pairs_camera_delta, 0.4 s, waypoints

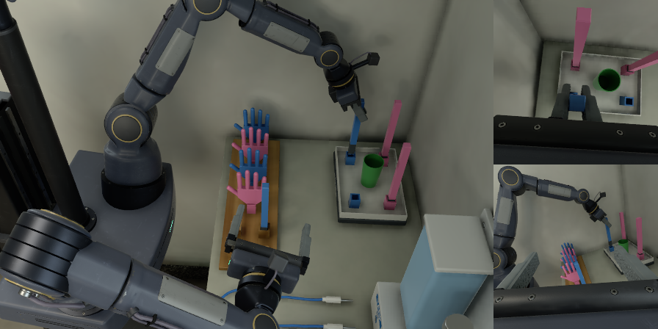R 46 102 926, 18 -67 72, 96 28 2, 110. L 299 -131 1364, 51 61 61, -6 73 -68, 15. Base. Camera 1112, -1 -68 -73

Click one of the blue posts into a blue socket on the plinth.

R: position x=+0 y=+0 z=+0 rotation rx=+0.0 ry=+0.0 rz=+0.0 | L: position x=+2 y=+10 z=+11 rotation rx=+0.0 ry=+0.1 rz=+0.0 grip=-15 | base forward=+0 left=+0 turn_left=+0.0
